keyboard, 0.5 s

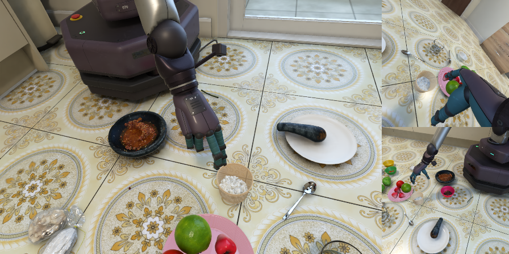R 1 419 330, 0 100 0, 45 0 -89, 96, tips 15 -12 123, 24 105 124, 6 106 125, -10 40 66, -21 39 60. Camera 592, -6 73 68, 100 9 0

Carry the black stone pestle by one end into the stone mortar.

> d84 f6 w33 i3 e11 l3 x23 thumb 0 16 1 index 0 -16 1 middle 1 -15 0
